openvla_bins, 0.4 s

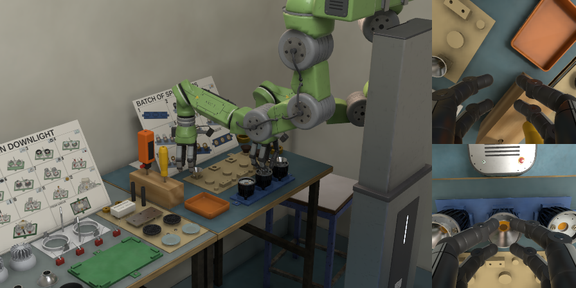R 166 71 2129, 0 92 39, -66 29 -69, 12, tips 19 -13 146, 18 15 146, -18 15 147, -18 -16 147. L -97 72 2075, 0 92 39, -12 39 -91, 27, tips 19 22 147, 18 -22 146, -18 -22 147, -18 21 147. Base. Camera 995, 0 -92 -39

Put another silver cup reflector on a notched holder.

128 128 128 128 128 128 96 127 105 130 128 152 131 128 152 130 128 105 131 128 128 128 128 128 128 56 128 128 128 128 128 128 128 128 128 128 128 128 128 128 128
